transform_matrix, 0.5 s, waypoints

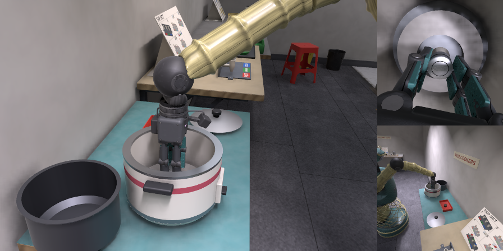R 765 1 104, 0 0 -100, -26 96 0, 37. Camera 473 541 545, 37 -80 -47, -90 -44 3
matrix: -0.965 -0.263 0.001 0.765 -0.263 0.965 -0.004 0.001 0.000 -0.004 -1.000 0.104; gripper: 0.037

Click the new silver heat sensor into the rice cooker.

matrix: -0.965 -0.263 0.000 0.765 -0.263 0.965 -0.005 0.001 0.001 -0.005 -1.000 0.080; gripper: 0.028
